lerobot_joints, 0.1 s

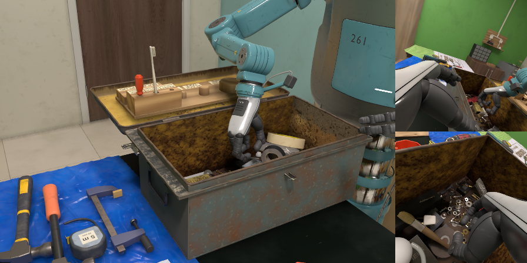R joints 59 32 -70 105 43 -75 69, 470 -71 853, -26 20 -94, 97 7 -25, 8, tips 17 31 107, 18 64 108, 6 43 74. L joints -9 27 13 134 81 -58 28, 377 159 1005, 1 -92 -40, -99 4 -12, 96, tips 15 12 123, 21 -106 124, 4 -106 125. Torso joints 308. Base. Camera 1090 452 1321, -58 -68 -45, -77 64 2
{"right_j1.pos": 59.3, "right_j2.pos": 32.0, "right_j3.pos": -70.5, "right_j4.pos": 105.1, "right_j5.pos": 43.4, "right_j6.pos": -75.3, "right_j7.pos": 68.6, "right_grip.pos": 8, "right_thumb_x.pos": 17.3, "right_thumb_y.pos": 30.6, "right_thumb_z.pos": 106.6, "right_index_x.pos": 17.9, "right_index_y.pos": 63.7, "right_index_z.pos": 107.8, "right_middle_x.pos": 6.4, "right_middle_y.pos": 43.2, "right_middle_z.pos": 74.0, "left_j1.pos": -8.7, "left_j2.pos": 27.1, "left_j3.pos": 13.0, "left_j4.pos": 134.3, "left_j5.pos": 81.3, "left_j6.pos": -57.5, "left_j7.pos": 28.0, "left_grip.pos": 100, "left_thumb_x.pos": 15.1, "left_thumb_y.pos": 11.9, "left_thumb_z.pos": 123.1, "left_index_x.pos": 21.2, "left_index_y.pos": -105.6, "left_index_z.pos": 124.3, "left_middle_x.pos": 4.1, "left_middle_y.pos": -106.2, "left_middle_z.pos": 125.3, "t1.pos": 307.7, "forward.pos": 0.0, "left.pos": 0.0, "turn_left.pos": 0.0}

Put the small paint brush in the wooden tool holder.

{"right_j1.pos": 60.9, "right_j2.pos": 27.2, "right_j3.pos": -74.1, "right_j4.pos": 100.1, "right_j5.pos": 42.5, "right_j6.pos": -78.5, "right_j7.pos": 64.6, "right_grip.pos": 8, "right_thumb_x.pos": 17.3, "right_thumb_y.pos": 30.4, "right_thumb_z.pos": 106.7, "right_index_x.pos": 17.9, "right_index_y.pos": 63.8, "right_index_z.pos": 107.9, "right_middle_x.pos": 5.7, "right_middle_y.pos": 43.3, "right_middle_z.pos": 74.2, "left_j1.pos": -8.7, "left_j2.pos": 27.1, "left_j3.pos": 13.0, "left_j4.pos": 134.3, "left_j5.pos": 81.3, "left_j6.pos": -57.5, "left_j7.pos": 28.0, "left_grip.pos": 100, "left_thumb_x.pos": 15.1, "left_thumb_y.pos": 11.9, "left_thumb_z.pos": 123.1, "left_index_x.pos": 21.2, "left_index_y.pos": -105.6, "left_index_z.pos": 124.3, "left_middle_x.pos": 4.1, "left_middle_y.pos": -106.1, "left_middle_z.pos": 125.3, "t1.pos": 307.7, "forward.pos": 0.0, "left.pos": -0.1, "turn_left.pos": 0.0}
